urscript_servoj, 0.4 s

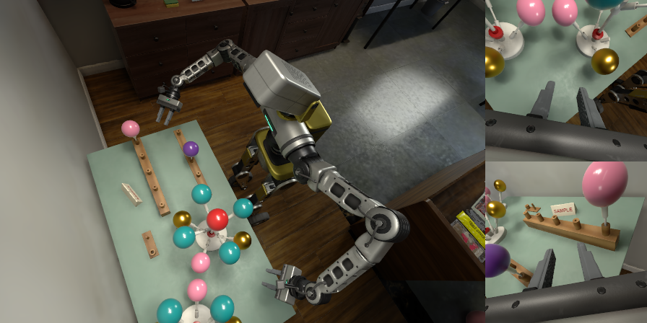R joints 16 72 -39 91 -36 33 99, 477 -318 171, 58 68 -45, 71 -70 -13, 36. L joints 13 127 -65 105 -2 42 71, 277 504 259, 41 -37 -84, -67 -74 0, 36. Torso joints 481. Base. Camera 508 417 1207, -29 -36 -89, -92 35 16
servoj([0.2739, 1.2530, -0.6894, 1.5858, -0.6196, 0.5769, 1.7359]) # right
rq_move(173) # right
servoj([0.2239, 2.2232, -1.1288, 1.8371, -0.0316, 0.7334, 1.2412]) # left
rq_move(172) # left
set_torso([0.481])
set_base([0.000, 0.000, 0.0000])

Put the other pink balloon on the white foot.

servoj([0.6658, 0.9964, -0.8542, 1.1797, -0.9299, 0.7442, 1.8340]) # right
